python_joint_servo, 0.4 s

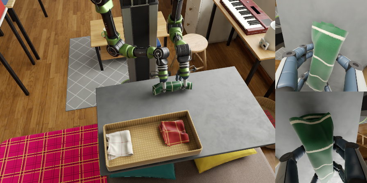R joints -51 0 111 -32 -84 -125, 404 73 48, 0 6 -100, -99 11 0, 42, tips 0 -32 145, 12 25 147, -12 28 146. L joints -6 -22 130 -6 -67 -166, 404 188 47, 0 -6 -100, 100 10 -1, 42, tips 0 32 144, 12 -26 147, -12 -28 146. Torso joints 606. Base. Camera 1277 -170 1115, -63 5 -78, 15 99 -5
right.servo_j([-0.895, -0.008, 1.931, -0.560, -1.463, -2.186])
right.gripper.move(0.042)
right.move_thumb(0.000, -0.032, 0.145)
right.move_index(0.012, 0.025, 0.147)
right.move_middle(-0.012, 0.028, 0.146)
left.servo_j([-0.113, -0.381, 2.261, -0.097, -1.171, -2.904])
left.gripper.move(0.042)
left.move_thumb(0.000, 0.032, 0.144)
left.move_index(0.012, -0.026, 0.147)
left.move_middle(-0.012, -0.028, 0.146)
torso.move(0.606)
base.move(0.000, 0.000, 0.000)

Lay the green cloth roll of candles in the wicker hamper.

right.servo_j([-0.896, -0.004, 1.943, -0.560, -1.478, -2.194])
right.gripper.move(0.027)
right.move_thumb(0.000, -0.024, 0.144)
right.move_index(0.012, 0.016, 0.145)
right.move_middle(-0.012, 0.023, 0.145)
left.servo_j([-0.114, -0.377, 2.275, -0.097, -1.190, -2.905])
left.gripper.move(0.027)
left.move_thumb(0.000, 0.024, 0.143)
left.move_index(0.012, -0.017, 0.144)
left.move_middle(-0.012, -0.025, 0.145)
